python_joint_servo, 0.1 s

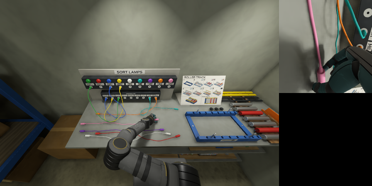R joints -78 76 -58 118 -18 -1 51, 489 11 10, 9 -70 -71, 99 13 0, 17, tips 12 19 104, 12 60 105, 5 37 63. Torso joints 580. Base. Head 0 42. Camera 23 160 740, 75 0 -66, 0 -100 0
arm.servo_j([-1.361, 1.331, -1.021, 2.061, -0.315, -0.018, 0.885])
arm.gripper.move(0.017)
arm.move_thumb(0.012, 0.019, 0.104)
arm.move_index(0.012, 0.060, 0.105)
arm.move_middle(0.005, 0.037, 0.063)
torso.move(0.580)
base.move(0.000, 0.000, 0.000)
head.move(0.001, 0.725)

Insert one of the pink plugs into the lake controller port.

arm.servo_j([-1.357, 1.329, -1.020, 2.059, -0.317, -0.018, 0.883])
arm.gripper.move(0.013)
arm.move_thumb(0.013, 0.023, 0.104)
arm.move_index(0.012, 0.055, 0.105)
